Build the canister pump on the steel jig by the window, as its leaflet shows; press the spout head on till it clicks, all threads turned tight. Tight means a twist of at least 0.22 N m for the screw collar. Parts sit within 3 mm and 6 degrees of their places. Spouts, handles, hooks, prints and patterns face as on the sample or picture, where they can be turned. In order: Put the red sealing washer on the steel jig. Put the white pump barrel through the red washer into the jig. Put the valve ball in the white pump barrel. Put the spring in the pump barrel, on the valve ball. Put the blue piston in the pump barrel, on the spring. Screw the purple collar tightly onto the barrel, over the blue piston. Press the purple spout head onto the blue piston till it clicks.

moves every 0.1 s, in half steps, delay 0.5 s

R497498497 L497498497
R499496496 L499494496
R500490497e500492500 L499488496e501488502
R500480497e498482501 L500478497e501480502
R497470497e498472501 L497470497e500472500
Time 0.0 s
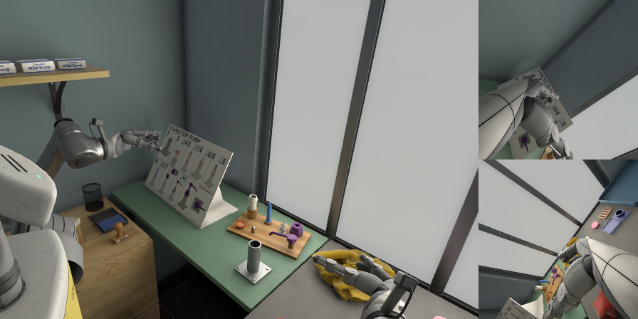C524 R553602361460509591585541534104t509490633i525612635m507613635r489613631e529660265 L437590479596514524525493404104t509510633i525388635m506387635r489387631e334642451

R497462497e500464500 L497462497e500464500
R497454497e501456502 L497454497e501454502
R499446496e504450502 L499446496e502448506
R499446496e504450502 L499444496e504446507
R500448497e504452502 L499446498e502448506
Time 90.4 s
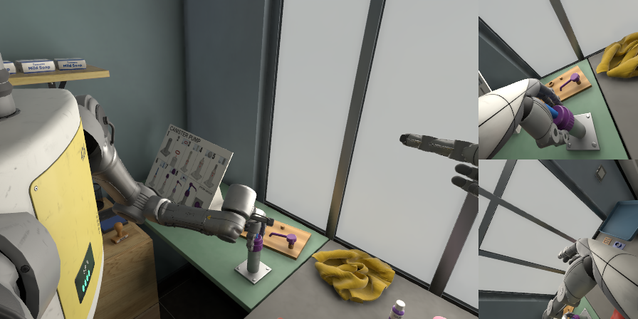C524 R569537344472509596589541522104t509490633i525612635m507613635r489613631e531595252 L518657440501600499462500408046t513481634i526419636m507418635r489457571e425627444

L497498500498608499500t500488498i499508499m500506499r500500497e440398596
L497498500498612499500t500488498r500499497
L497498500498598499500t500488498r500499497
L497498500498574499500t500488498r500499497
L497496500497546497500t500488498r500499498
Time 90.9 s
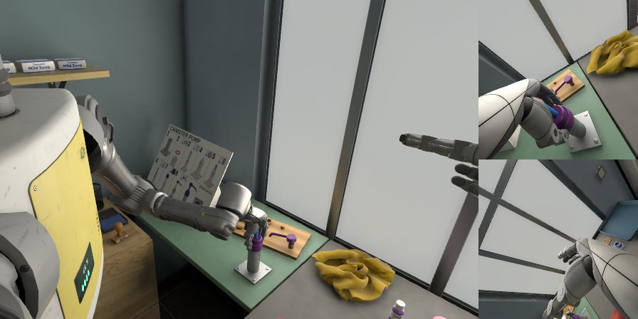C524 R568537344472509596589541522104t509490633i525612635m507613635r489613631e531595252 L518657440499600501433500426044t514479634i526419635m507419635r489457567e417617455

L498496499498520499500t500488498r500499498
Lt500488498r500499499
Lt500488498r500498499
Lt500488498
Lt501478495i499513498m500511497r500499501
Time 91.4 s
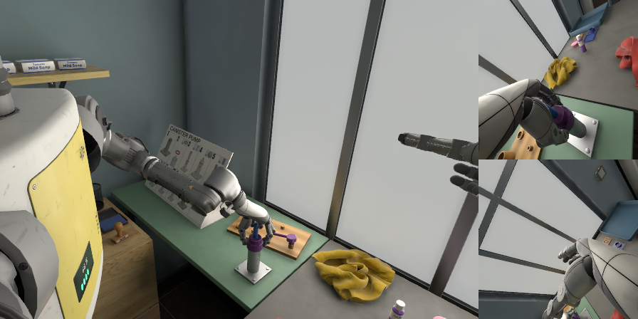C524 R569537344473509596589541521104t509490633i525612635m507613635r489613631e531595252 L518657440500600501400500499043t514479634i526419636m507419635r489456562e411593473

Lt503467490i498518496m499516495
L498498499500508500500t503466489i498519495m499516494
L498496499500518500500t503464489i498521495m499518494r500500499
L498496499500530500500t503465489
L497498497500542500500t503465489
L498496499500544500500t502468491i497518496m500515495
L497496500498536499500t502473493i498516497m500513496
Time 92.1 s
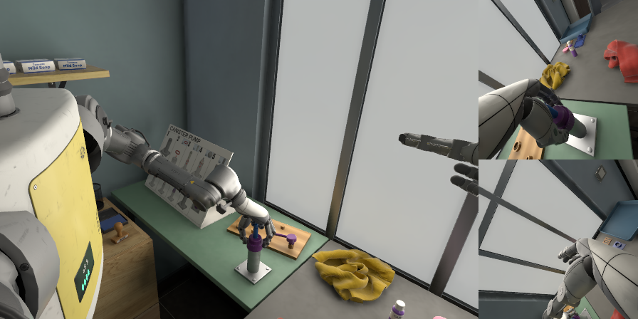C524 R568537344472509596589541522104t509490633i525612635m507613635r489613631e531595252 L518657440500600500400500504042t514478634i526420636m506420635r489453561e411591474

L497496500498522499500t502469491i497517496m500515496
Lt503466489i497519495m500516494
Lt503465489i497521495m500518494
Lt502469491i498519496m500516495
Lt501472492i498517496m500514495
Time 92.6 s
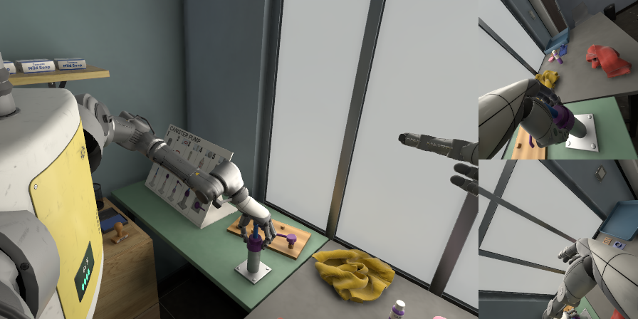C524 R568537344473509596589541521104t509490633i525612635m507613635r489613631e531595252 L518657440500600500407500538042t514478634i526420636m506420635r489453560e416578480

L497496497500506500500t502468491i498519496m500516495
L497496497500516500500t503465489i497521495m500518494
L497498497502530501500t502465489
L497498497502544501500t502465489
L498496499500544500500t502465489
L498496499500536500500t502465489
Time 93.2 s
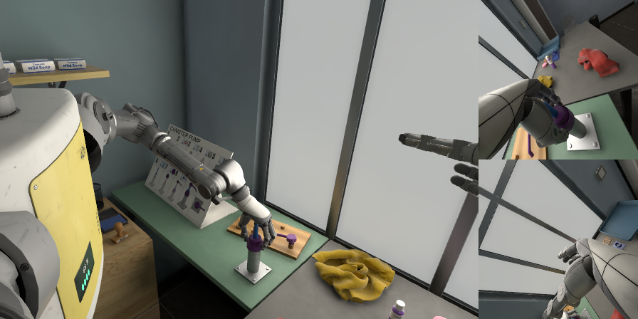C524 R568537344473509596589541522104t509490633i525612635m507613635r489613631e531595252 L518657440501600500410501543042t514478634i526420636m506420635r489453560e418576481

L497496497500522500500t502465489
Lt502465489
Lt502469491i498518496m500516495
Lt501473493i498516497m500513496
Lt501469491i498519496m500516495
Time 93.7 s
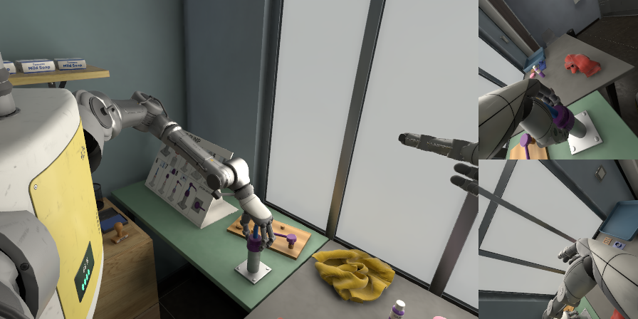C524 R569537344473509596589541521104t509490633i525612635m507613635r489613631e531595252 L518657440501600500426500567042t514478634i526420636m506420635r489453560e427565483

L497496497500508500500t502465489i498521495m500518494
L498496499500518500500t502465489
L498496499502530501500t502465489
L497496497502542501500t501468490i497519495m499516494
L497496497500544500500t502465489i497521495m499518494e536506495
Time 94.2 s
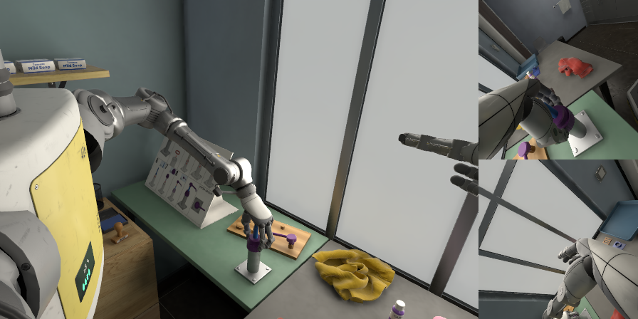C524 R568537344473509596589541522104t509490633i525612635m507613635r489613631e531595252 L518657440501600500431500572042t514478634i526420636m507420635r489453560e428565483

L497496497500538500500t502465489
L497496497500524500500t501468491i497518496m500515495
Lt500475493i498515496m500512496
Lt500475493
Lt500475493
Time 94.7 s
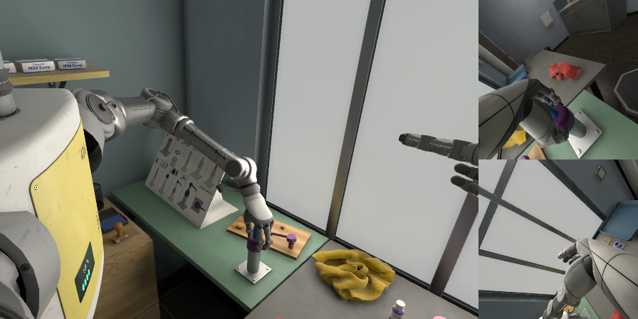C524 R569537344473509596589541521104t509490633i525612635m507613635r489613631e531595252 L518657440501600500454500589042t514478634i527420636m506420635r489453560e434565483

Lt501470491i498517496m500515495
L497496497500506500500t502466490i497519496m500517495
L497494497500516500500t502464489i497520495m500517494
L497494497500530500500t502464489
L498496499502544501500t502464489
L498496499502546501500t501465489i499522495m501517494
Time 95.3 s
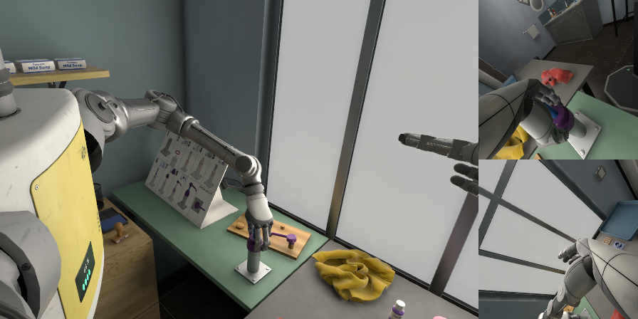C524 R568537344473509596589541522104t509490633i525612635m507613635r489613631e531595252 L518657440501600500463500593042t514478634i527420635m506420635r489453560e436565482

L500494497500540500500t501466489
L498496496500528500500t501467489
Lt500466489
Lt500467489i499524494
Lt500467489
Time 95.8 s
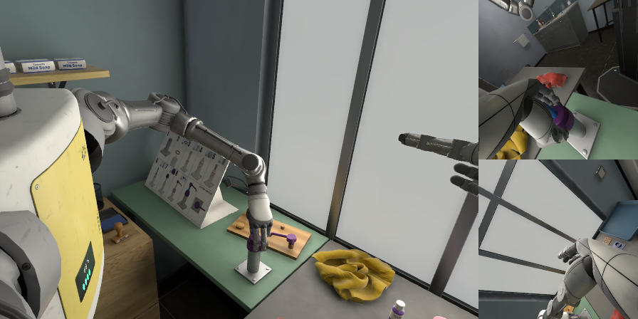C524 R568537344473509596589541522104t509490633i525612635m507613635r489613631e531595252 L518657440500600500485500599041t514477634i524418636m504421635r489453560e441568481

Lt500468490i499523495m502515495
Lt499484497i500511498m501507498
L493494496t500501500i501500500m500501500
Li500499500m500499500
hold
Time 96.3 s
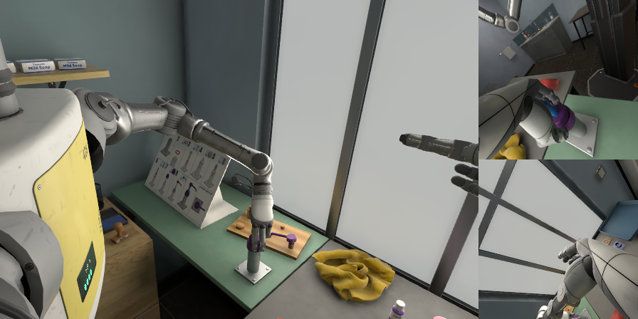C524 R569537344473509596589541522104t509490633i525612635m507613635r489613631e531595252 L519657441501600500497500600040t514477634i524418636m504422635r489453560e443569480

Lt500500499i500499500m501499500
Lt500501500i500499500m501499500
L495496496500490500500t499505500i500495500m501495500r500501501
L495498496500470500500t499508500i501494500m502491499r500502505
L496498499500444500500t499506500i501496500m503491500r500501506e467482511
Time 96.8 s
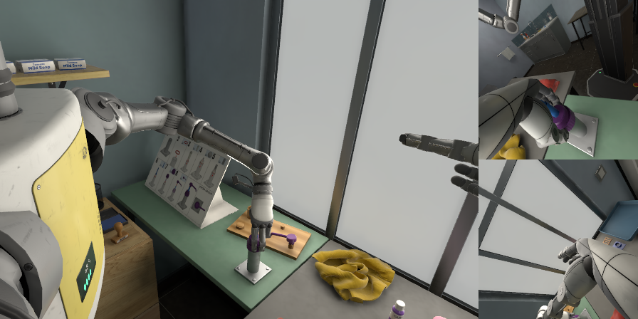C524 R569537344473509596589541522104t509490633i525612635m507613635r489613631e531595252 L518657440500600500499500600045t514479634i524416636m503420635r489453560e444569480

L497498500502418501500t500503500i501500500m502497500r500501506
L497498500500408500500i501502499r500501506
L497498497500414497500t500499500e442494508
L497498495500418497500r500501503e429544496
L497498492500416497500e415592482
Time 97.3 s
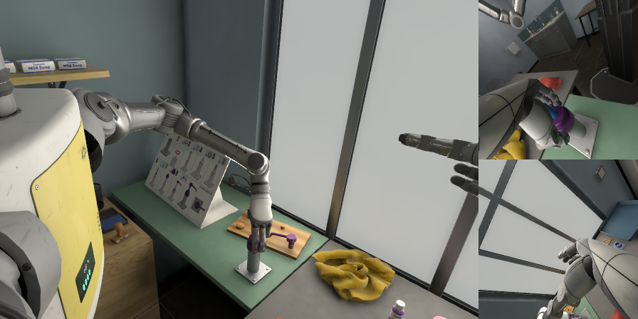C524 R568537344472509596589541522104t509490633i525612635m507613635r489613631e531595252 L518657440500600500479500598059t513486634i525410636m505412635r489455564e439567481

L497498495500412497500e414616468
L497498495500406497500r500500501
L498498499501402496500
L498498499503416497500
L498498499503438497500
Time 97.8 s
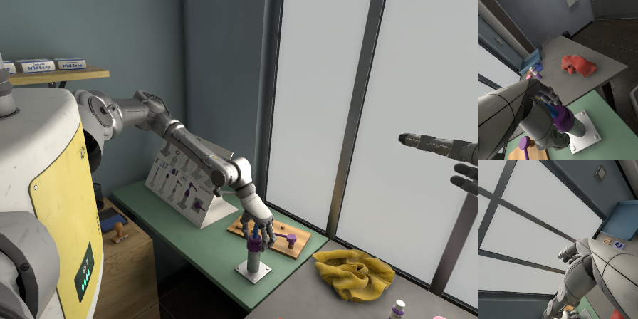C524 R568537344472509596589541522104t509490633i525612635m507613635r489613631e531595252 L518657440498600500416498555057t513486634i526412635m506412635r489456571e422572482

L500498497501464498500
hold
L498498499
hold
hold
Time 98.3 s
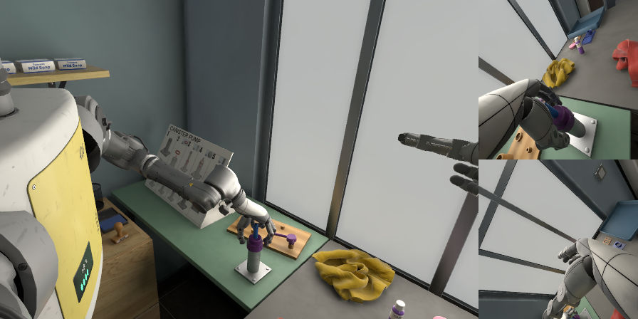C524 R568537344472509596589541522104t509490633i525612635m507613635r489613631e531595252 L517656440500600499401500483057t513486634i526412635m506412635r489456572e410600469

L498490499
L500482497
L500468497
L498454499
L497444500
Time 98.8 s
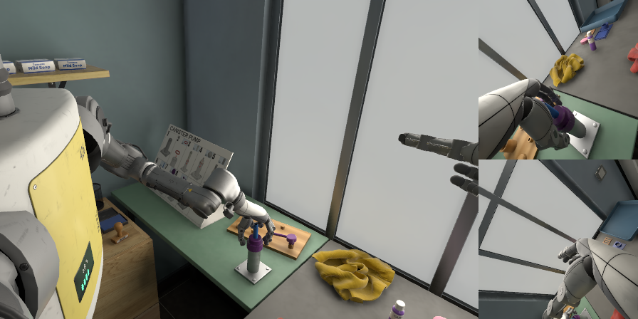C524 R568537344472509596589541522104t509490633i525612635m507613635r489613631e531595252 L517657440500600499403500477057t513486634i526412635m506412635r489456572e410602467

L497440497
L497440497
L500440497t500499500i500501500m500501500
L506442505500496500500t500498500
L515452513500490500500t501488499i499506500m500506499r500500498
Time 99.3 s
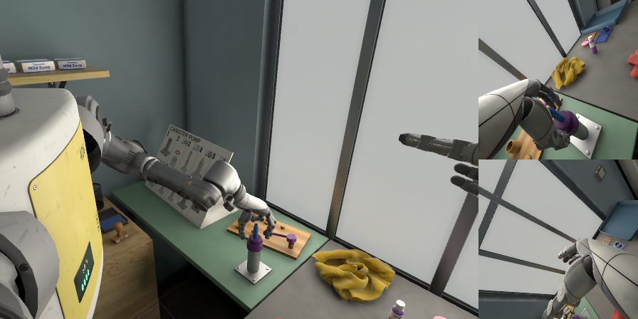C524 R568537344472509596589541522104t509490633i525612635m507613635r489613631e531595252 L518646440500600500403500477057t513486634i526412635m506412635r489456572e411598470

L533472526498480499500t500498500i500503500m500503500r499500500
L548494539496468499500t500492499i500505500m500504499r500500499e549516492
L557514547494464498500t499504500i500499500m500499500r500500501
L557528547494462498500
L556534546495462496500
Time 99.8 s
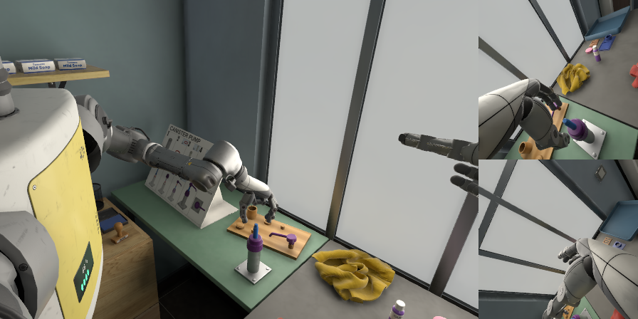C524 R568537344473509596589541522104t509490633i525612635m507613635r489613631e531595252 L519633441500600500403500474052t513483634i525414635m506414635r489456571e414591475

L554536545497462495500
L554538545497462495500
L553540543497462495500
L550546541497462495500
L544550535500464494500
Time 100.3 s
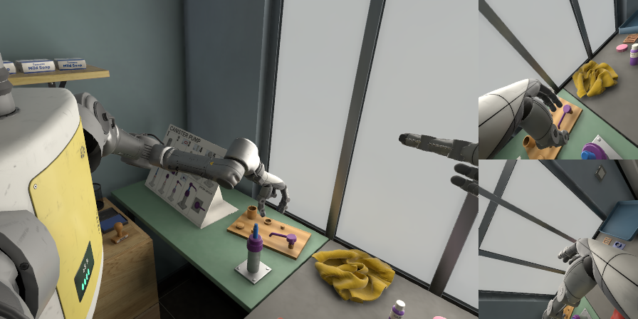C524 R569537344473509596589541521104t509490633i525612635m507613635r489613631e531595252 L534637453503600494416499445050t513482634i525416635m506416635r489456571e426599470

L533554526501472496500
L522554517501480496500e529522472
L512548508
L504542498501496498500
L500530497
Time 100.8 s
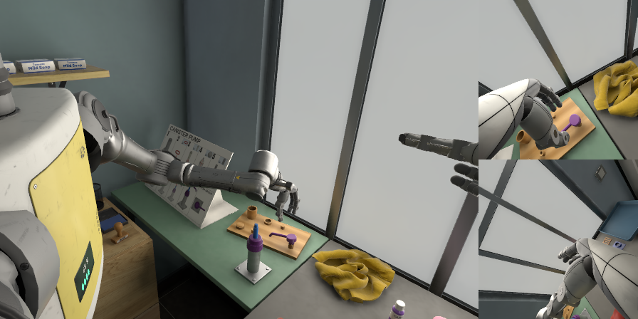C524 R568537344473509596589541521104t509490633i525612635m507613635r489613631e531595252 L548649465509599492439499420051t513483634i525416635m506415635r489456571e439608461

L500518497
L498508499
hold
hold
hold
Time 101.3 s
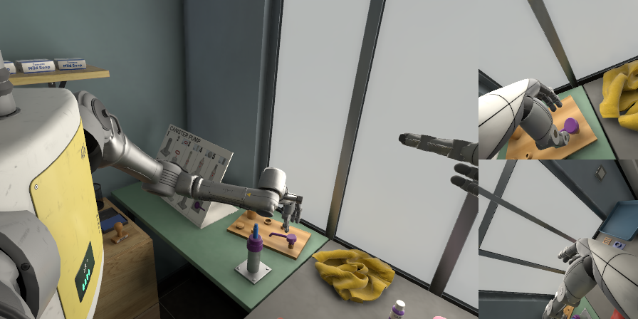C524 R568537344473509596589541522104t509490633i525612635m507613635r489613631e531595252 L552661467511599493447500415051t513483634i525416635m506415635r489456571e443613456

L498506499
L500516497
L501526496
L502530494
L501530496500502500500
L501524498t500499500i500501500m500501500
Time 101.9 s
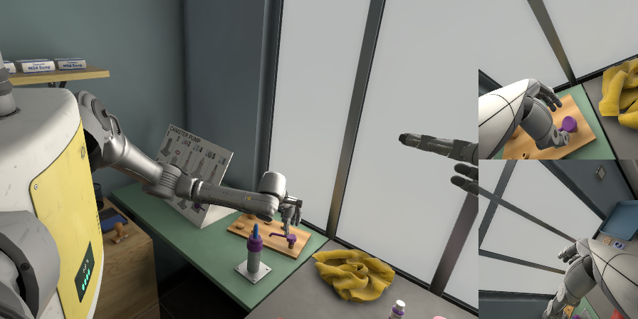C524 R568537344472509596589541522104t509490633i525612635m507613635r489613631e531595252 L552662467511599493447500415051t513483634i525416635m506415635r489456571e443614455

L500516497t501495500i500504500m500504500
L500508497
Li500504500m500504500
Lt500497500i500504500m500504500
Li500504500m500504500
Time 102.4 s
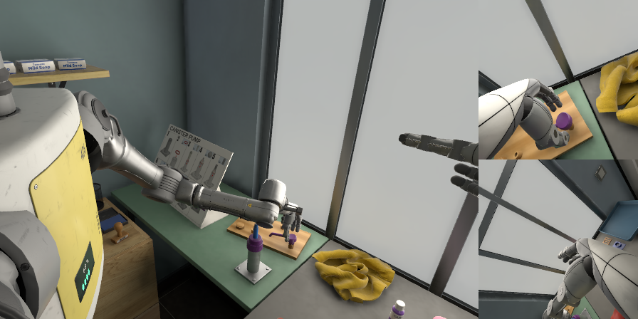C524 R568537344473509596589541522104t509490633i525612635m507613635r489613631e531595252 L553670466511599493447500416051t513483634i525416635m506416635r489456571e444616452

Lt500497501i500504501m500504501
Li500504500m500504500
Lt501497500i500504500m500504500
Lt501495500i500506500m500505500
Lt500498500m500505500
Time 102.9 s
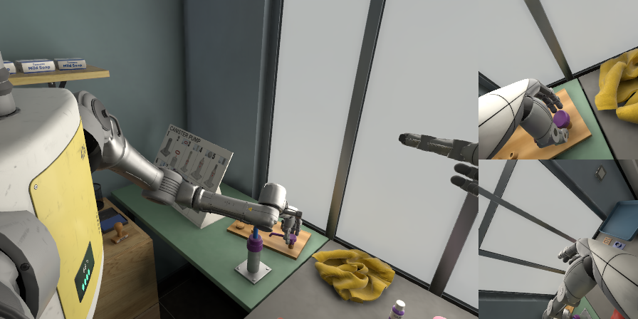C524 R568537344472509596589541522104t509490633i525612635m507613635r489613631e531595252 L553672466511599493446500416040t514477634i525421635m506421635r489456571e444617452

Lt500496499i500501499m500501499
Lt501488497i500503498m500503498r500500497
Lt502480495i499506498m500506497
Lt502481495i499508498m500508497r500500497
L498486499t501482495i499509498m500509497r500500497
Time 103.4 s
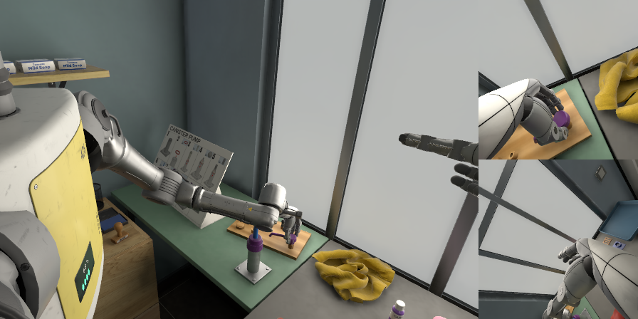C524 R568537344472509596589541522104t509490633i525612635m507613635r489613631e531595252 L553672466511599493446500416032t514475634i525427636m506427636r489456571e444616452

L497472497t501483496i499510498r500500497
L491454495502508501500t501483496r500500497e497480521
L485440490502516501500t501483496r500499497e487472534
L476430485503526503500t501482495r500499497
L470430479503534503500t501482495r500499497
